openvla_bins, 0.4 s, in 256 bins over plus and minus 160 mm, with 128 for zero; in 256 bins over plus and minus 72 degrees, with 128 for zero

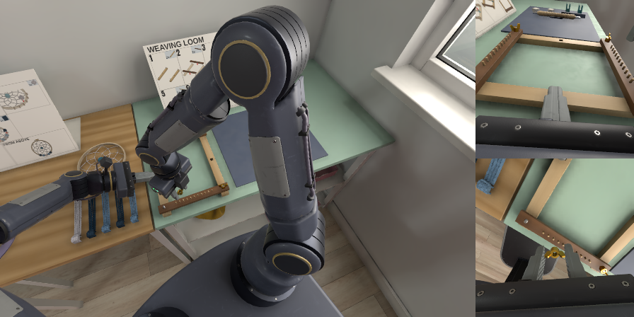R -175 96 664, 0 56 83, 50 -72 49, 29. L -290 59 771, 83 -9 56, 42 76 -50, 0. Base. Head -35 56. Camera 703, 0 -56 -83

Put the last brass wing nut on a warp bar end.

86 155 134 128 121 117 0 128 128 128 128 128 128 0 128 128 128 128 128
